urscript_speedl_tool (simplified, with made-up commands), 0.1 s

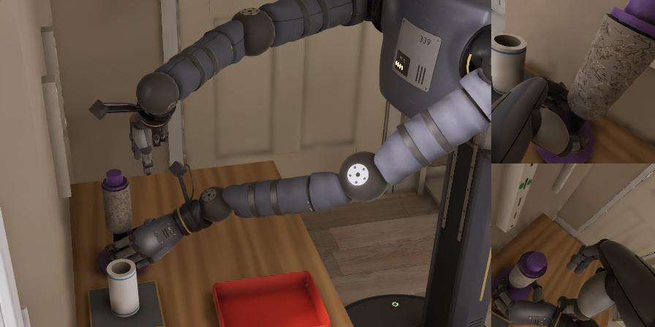R -196 811 1305, 0 100 0, -30 0 96, 44, tips 15 17 124, 24 76 125, 6 76 125, -10 40 66, -22 39 60. L -258 1012 1305, -71 56 43, 52 0 85, 45, tips 15 -17 124, 21 -77 125, 4 -77 125, -12 -78 122, -28 -80 109. Base. Camera 1067, 0 53 85, 100 0 0

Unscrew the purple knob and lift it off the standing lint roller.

right: speedl(in_tool([0.000, 0.000, 0.000, 0.00, 0.00, 0.00]), a=5)
right: rq_move(134)
right: set_thumb([0.000, 0.000, 0.000])
right: set_index([0.000, 0.000, 0.000])
right: set_middle([0.000, 0.000, 0.000])
right: set_ring([0.000, 0.000, 0.000])
right: set_little([0.000, 0.000, 0.000])
left: speedl(in_tool([-0.001, -0.003, 0.007, 0.00, 0.00, 0.00]), a=5)
left: rq_move(193)
left: set_thumb([0.000, -0.040, 0.000])
left: set_index([0.000, 0.044, 0.000])
left: set_middle([0.000, 0.039, 0.000])
left: set_ring([0.000, 0.044, 0.000])
left: set_little([0.000, 0.043, 0.000])
set_base([0.000, 0.000, 0.00])
